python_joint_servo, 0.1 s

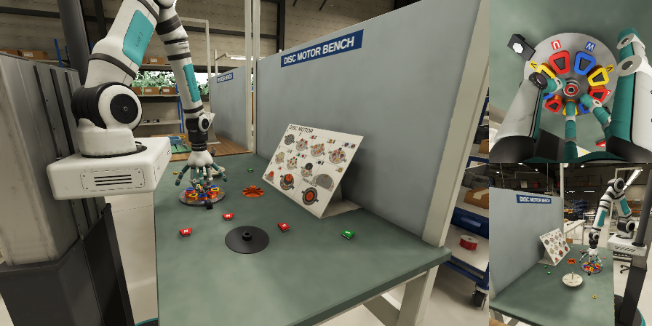R joints -52 23 140 1 16 141, 262 261 49, 0 0 -100, 0 -100 0, 35, tips 0 -25 146, 100 -32 139, 15 20 146, -15 21 146, -99 -32 139. Torso joints 763. Base. Camera 280 -595 389, 18 94 -28, 98 -19 -1
arm.servo_j([-0.907, 0.409, 2.446, 0.011, 0.285, 2.464])
arm.gripper.move(0.035)
arm.move_thumb(0.000, -0.025, 0.146)
arm.move_index(0.100, -0.032, 0.139)
arm.move_middle(0.015, 0.020, 0.146)
arm.move_ring(-0.015, 0.021, 0.146)
arm.move_little(-0.099, -0.032, 0.139)
torso.move(0.763)
base.move(0.000, 0.000, 0.000)

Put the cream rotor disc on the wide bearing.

arm.servo_j([-0.929, 0.346, 2.422, 0.008, 0.374, 2.489])
arm.move_index(0.111, -0.036, 0.131)
arm.move_middle(0.015, 0.021, 0.146)
arm.move_ring(-0.015, 0.020, 0.146)
arm.move_little(-0.111, -0.036, 0.130)
